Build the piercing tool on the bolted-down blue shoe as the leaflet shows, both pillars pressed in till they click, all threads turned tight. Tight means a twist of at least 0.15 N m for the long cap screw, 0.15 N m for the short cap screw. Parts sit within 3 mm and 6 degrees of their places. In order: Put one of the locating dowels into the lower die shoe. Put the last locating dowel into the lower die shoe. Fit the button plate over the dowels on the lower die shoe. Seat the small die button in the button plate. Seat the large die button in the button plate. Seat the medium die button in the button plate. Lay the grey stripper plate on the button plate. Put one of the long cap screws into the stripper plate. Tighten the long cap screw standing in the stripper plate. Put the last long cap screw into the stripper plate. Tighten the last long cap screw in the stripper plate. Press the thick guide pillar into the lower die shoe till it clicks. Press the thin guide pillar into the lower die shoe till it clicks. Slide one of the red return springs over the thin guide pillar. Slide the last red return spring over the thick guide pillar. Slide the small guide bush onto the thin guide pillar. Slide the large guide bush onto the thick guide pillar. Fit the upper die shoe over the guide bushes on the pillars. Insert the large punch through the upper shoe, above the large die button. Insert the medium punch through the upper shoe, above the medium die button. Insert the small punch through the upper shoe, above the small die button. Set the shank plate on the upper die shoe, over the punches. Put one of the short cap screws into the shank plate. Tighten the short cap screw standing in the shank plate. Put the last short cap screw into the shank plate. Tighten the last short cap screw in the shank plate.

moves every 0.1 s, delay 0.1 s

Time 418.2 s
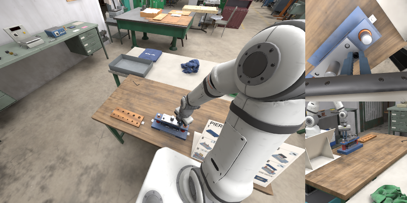C552 R549659325500600500529500404012e550520280

R501500501500560499500
R501500501500560499500
R501500501500560499500
R501500501500560499500
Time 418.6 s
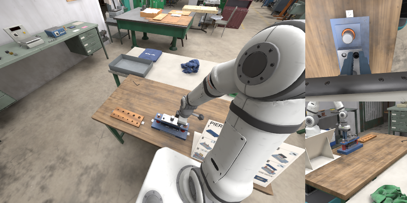C552 R549659325500600500444499417012e551520280

R501500500500558499500
R500500500501540499500
hold
R500500500500503500500
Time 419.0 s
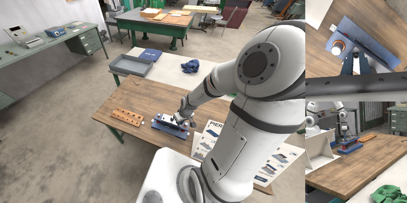C552 R549659325500600500404500471012e550520280

hold
hold
R500500500500500500510
R500500500500500500509
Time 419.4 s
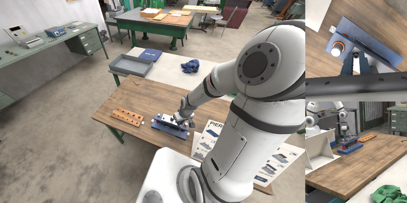C552 R549659325500600500404500472012e550520280

hold
hold
R500500500500498500500
R500499500500480500500
